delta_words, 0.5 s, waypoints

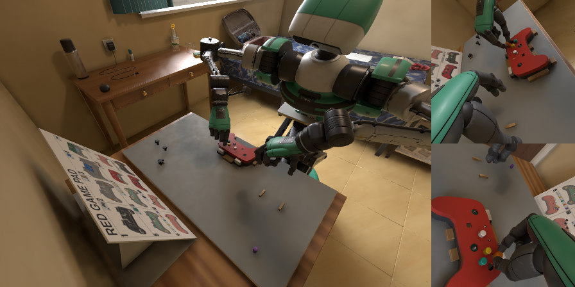R 25 496 565, 0 100 0, 2 0 -100, 0, tips 15 37 124, 16 59 125, 7 45 63, -10 42 56, -22 42 51. L 176 448 395, 0 100 0, 83 0 -55, 78, tips 15 0 124, 24 -93 125, 6 -94 125, -10 -40 66, -21 -39 60. Base. Camera 564, -1 67 74, 100 2 0

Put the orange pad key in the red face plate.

R down 4 tipaway 0t502509497i501491497m500500500r500500500l500500500 L right 0 open 1m500500500l500500500 B500500500
